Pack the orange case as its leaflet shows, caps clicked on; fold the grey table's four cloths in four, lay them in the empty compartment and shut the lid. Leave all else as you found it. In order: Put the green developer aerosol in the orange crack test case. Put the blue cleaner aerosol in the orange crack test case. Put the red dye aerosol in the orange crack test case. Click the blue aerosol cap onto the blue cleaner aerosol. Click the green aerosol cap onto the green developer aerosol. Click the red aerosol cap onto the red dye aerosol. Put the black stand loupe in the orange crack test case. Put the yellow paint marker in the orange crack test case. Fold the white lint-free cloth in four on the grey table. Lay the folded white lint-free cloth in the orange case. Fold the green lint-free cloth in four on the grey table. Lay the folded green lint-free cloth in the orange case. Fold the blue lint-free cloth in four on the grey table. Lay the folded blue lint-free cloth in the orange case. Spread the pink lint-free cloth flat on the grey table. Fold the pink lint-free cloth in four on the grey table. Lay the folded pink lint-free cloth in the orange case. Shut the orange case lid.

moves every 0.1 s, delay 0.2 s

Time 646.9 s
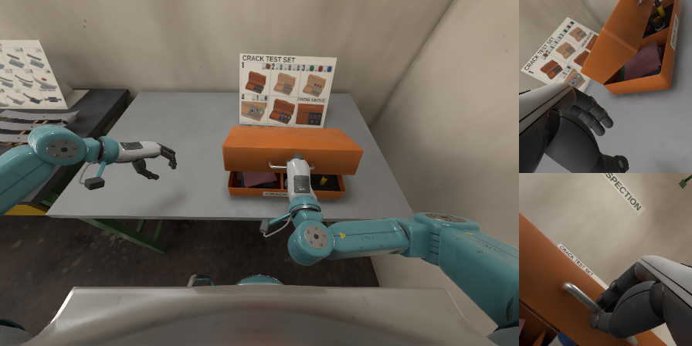C554 R521597323503565576503424565001t515538625i521554626m504554626e592589272 L425605328506600506430509429040t515481624i521425625m504426625e370564246 E500554

R498520487504500500500e498507490
R498518488503499500500
R498516490503499499500
R498514491502500499500
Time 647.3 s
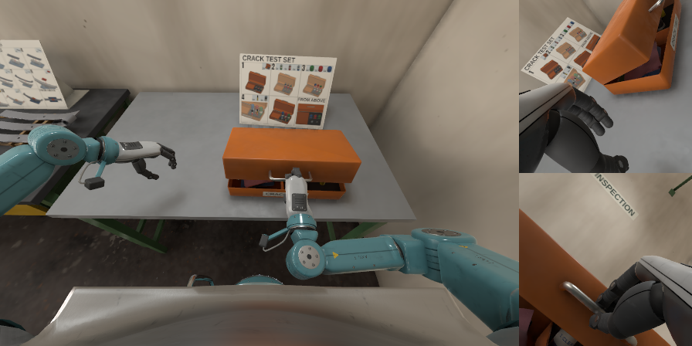C554 R520605319503559580503419559001t515538625i521553626m504554626e591593267 L425605328506600506430509429040t515481624i521425625m504426625e370564246 E500554

R498512492502500499500
R498510493
R498509493501499499500
R498506494
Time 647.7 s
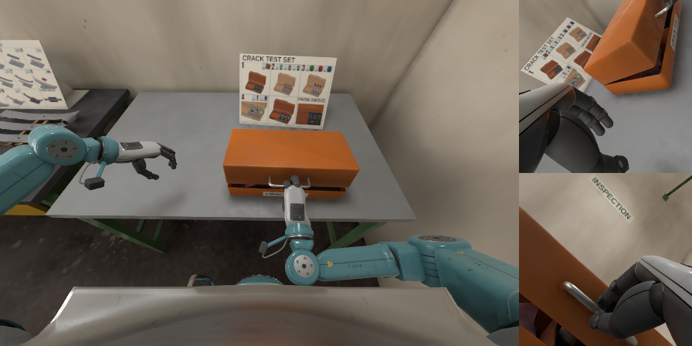C554 R520610318504555583503417555001t515538625i521553626m504554626e591595264 L425605328506600506430509429040t515481624i521425625m504426625e370564246 E500554

hold
hold
hold
R498502495
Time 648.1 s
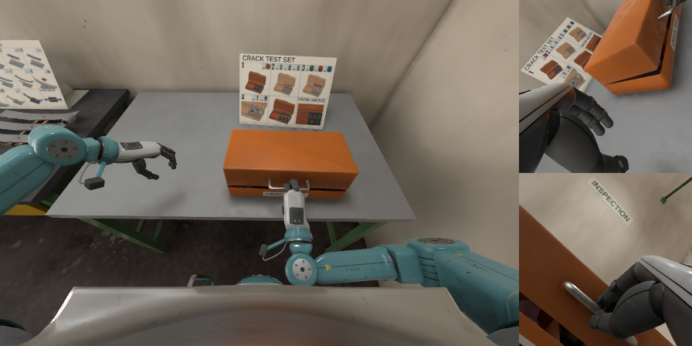C554 R520613317503554584502416554001t515538625i521553626m504554626e590596263 L425605328506600506430509429040t515481624i521425625m504426625e370564246 E500554

R497503495
R497504494
R498504494
R498504494
R498504494t502516494
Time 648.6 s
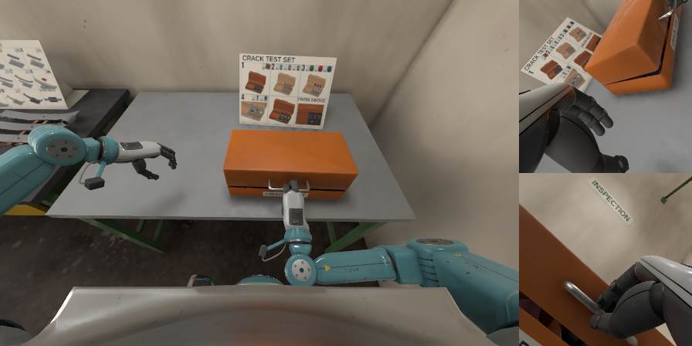C554 R520614317504554584503416554001t515538625i521554626m504554626e590596263 L425605328506600506430509429040t515481624i521425625m504426625e370564246 E500554

hold
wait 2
R498502494
R498504494
R497505493
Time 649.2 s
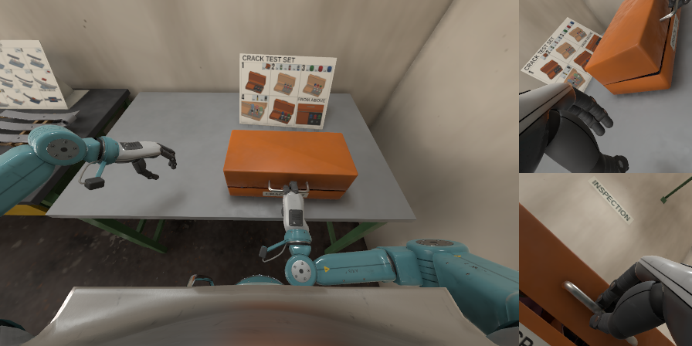C554 R520615316503554584503416554001t515538625i521554626m504554626e590596263 L425605328506600506430509429040t515481624i521425625m504426625e370564246 E500554

R497505493
R498504493
R498503493
R498503494
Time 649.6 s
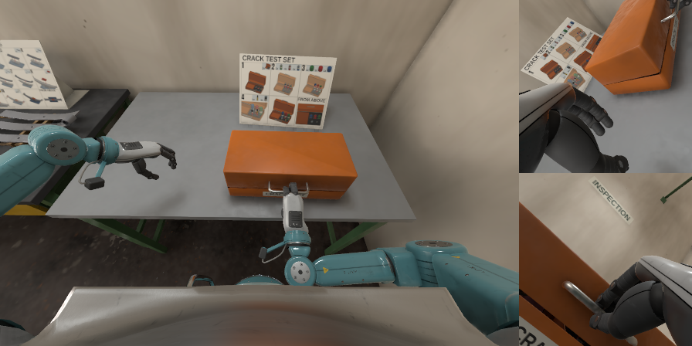C554 R520616316504554584503416554001t515538625i521554627m504554626e590597262 L425605328506600506430509429040t515481624i521425625m504426625e370564246 E500554

Rt503515494m500495498
hold
hold
R497503495t501508498i500494498m500498499
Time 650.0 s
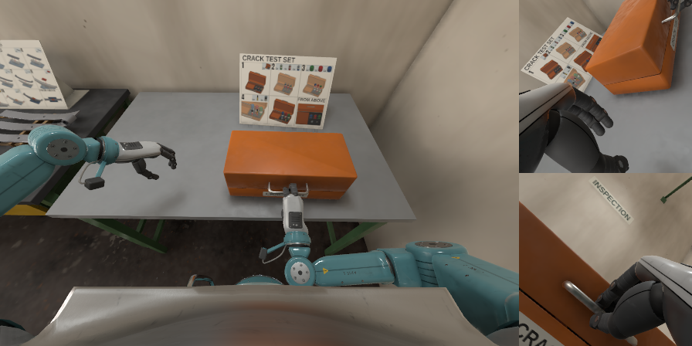C554 R520617316503554584503416554001t515538624i521554627m504555626e590597262 L425605328506600506430509429040t515481624i521425625m504426625e370564246 E500554

Rt499500500i500501500m500501500
Rt500499500
R498501496t500499500i499501500m500501500
Rt500498499i500501499m500501499 L500500500
Ri500501499m500502499
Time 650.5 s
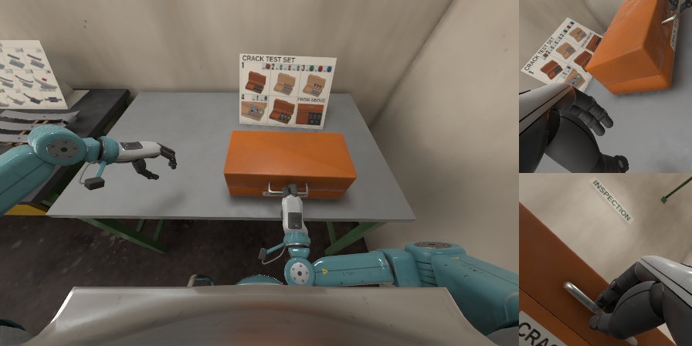C554 R520617316503554584502416554005t515536625i522557627m504557627e589597262 L425605328506600506430509429040t515481624i521425625m504426625e370564246 E500554

Rt501493500i500510499m500507499
Rt501488500i500515498m501512499
Rt500491500i499513498m500511499
Rt500496500i500504500m500505500
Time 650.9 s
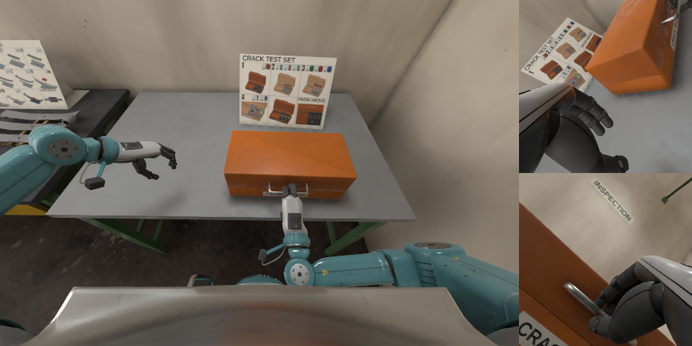C554 R519617315503554584502416554012t515534624i521560626m504561626e589597262 L425605328506600506430509429040t515481624i521425625m504426625e371564246 E500554

Ri500498501m499500500
Rm500498500
Ri500498500
hold
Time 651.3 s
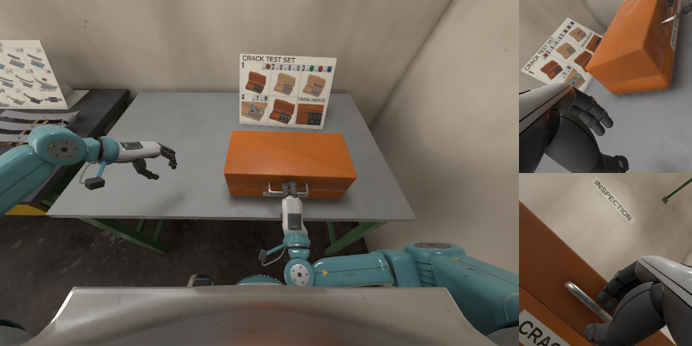C554 R519617315503555584502416555030t515525624i521571626m504570626e589597262 L425605328506600506430509429040t515481624i521425625m504426625e371564246 E500554

hold
R500498496500499500500t500499500i500501500m500501500
R501495493499497500500t500498500i500502500m500502500
R503492490498495500500t500492500i500508500m500508500e512494501
R505490488498494500500t500492500e517490501
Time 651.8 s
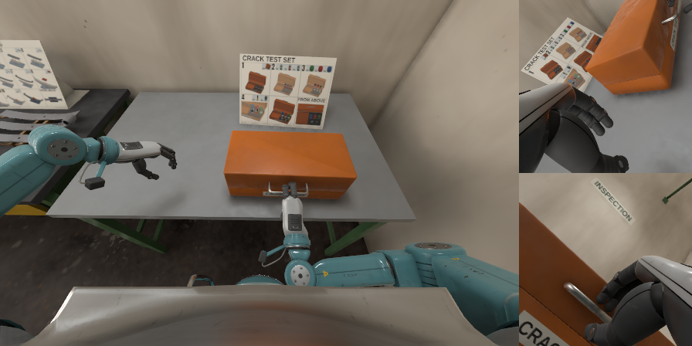C554 R519617314502555584501416555029t515525625i521569626m504569625e590597262 L425605328506600506430509429040t515481624i521425625m504426625e371564246 E500554

R509490488498490500500e525485499
R512490489498487500500e533479498
R516490490498487500500e536475496
R518491491498488500500t500499500i500501500m500501500e535472494
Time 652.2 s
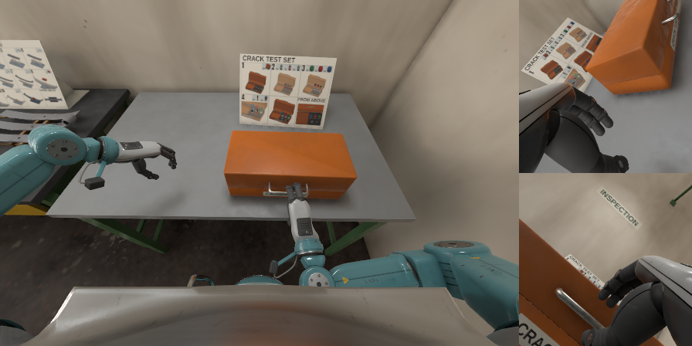C554 R522613309493557582494418557044t515517625i521576626m504576625e597593261 L425605328506600506430509429040t515481624i521425625m504426625e371564247 E500554

R520493492499490500500t500493500i500507500m500507500e532472492
R521495493499492500500t500488500i500512500m500512500e528473490
R521496495499494500500t500484500i500516500m500516500
R521497495499495500500t500482500i500516500m500517500
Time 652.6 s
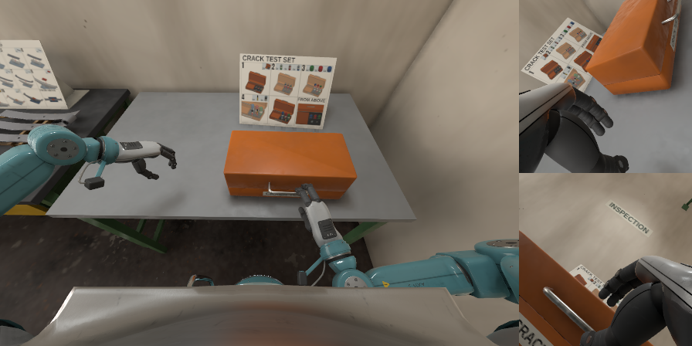C554 R529609305480559578485420557052t515513625i521581626m504580625e612582259 L425604328506600506430509429040t515481624i521425625m504426625e371564246 E500554

R522498496499496500500t500482499i500514500m500518500
R522498496499496500500t500488498i500509499
R522498496500496500500i500507498
R521498496500496500500i500504499
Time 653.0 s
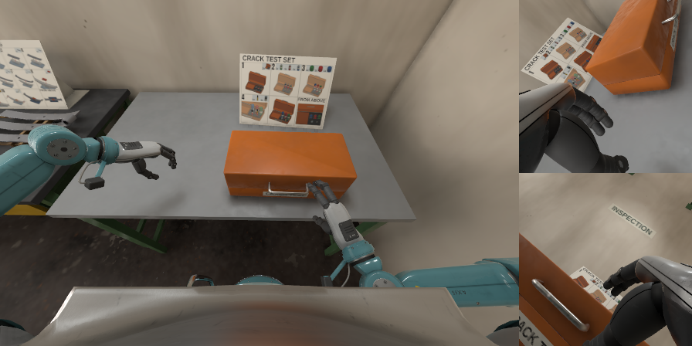C554 R538608303474561575481421558095t515491624i521601626m504602626e622571254 L425604328506600506430509429040t515481624i521425625m504426625e371564246 E500554

R521498496499496499500
R521498496499496499500
R521499496499496500500
R519499496500496500500
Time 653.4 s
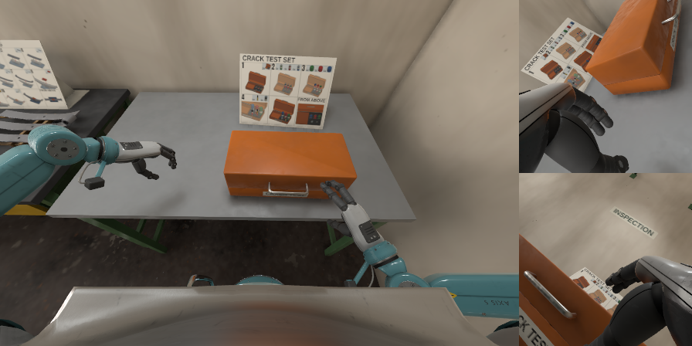C554 R547607301470562573477421557096t515488623i521606624m504606626e628561247 L425604328506600506430509429040t515481624i521425625m504426625e371564246 E500554

R515499497500497500500
R511499498
R506499499500499500500
hold
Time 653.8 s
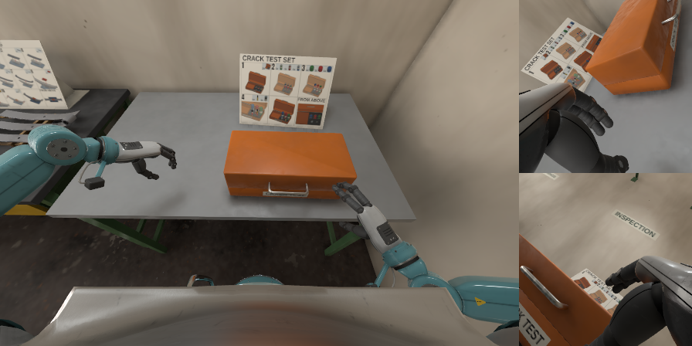C554 R554607300467562571474422556096t515488623i521606624m504606626e632552241 L425604328506600506430509429040t515481624i521425625m504426625e371564246 E500554

hold
hold
hold
hold
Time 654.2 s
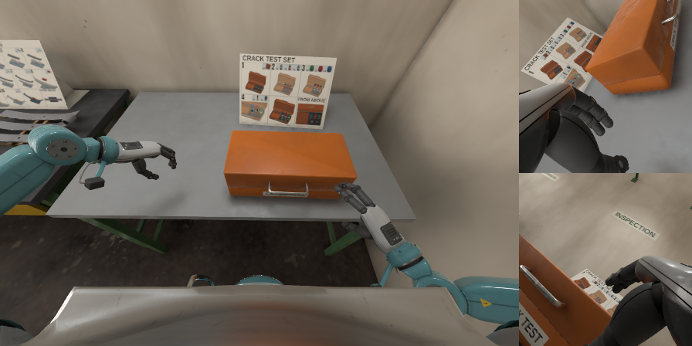C554 R555607299466562571473422556096t515488623i521606624m504606626e633550240 L425604328506600506430509429040t515481624i521425625m504426625e371564246 E500554

hold
hold
hold
hold
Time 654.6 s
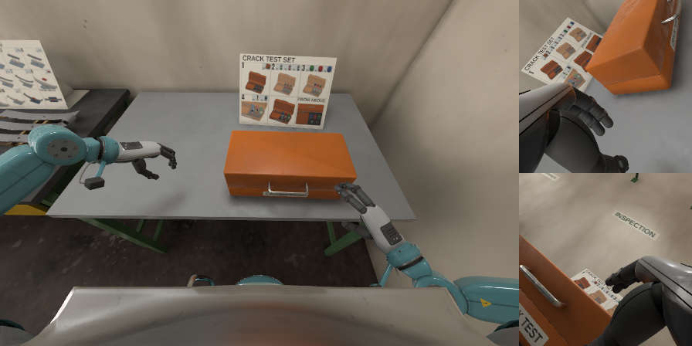C554 R555607299466562571473422556096t515488623i521606624m504606626e633550240 L425604328506600506430509429040t515481624i521425625m504426625e371564246 E500554

hold
hold
hold
hold
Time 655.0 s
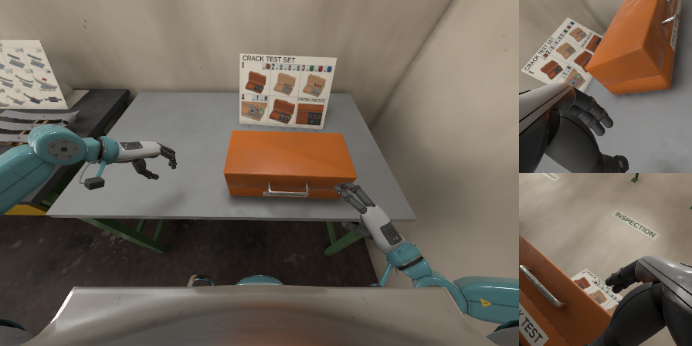C554 R555607299466562571473422556096t515488623i521606624m504606626e633550240 L425604328506600506430509429040t515481624i521425625m504426625e371564246 E500554

done
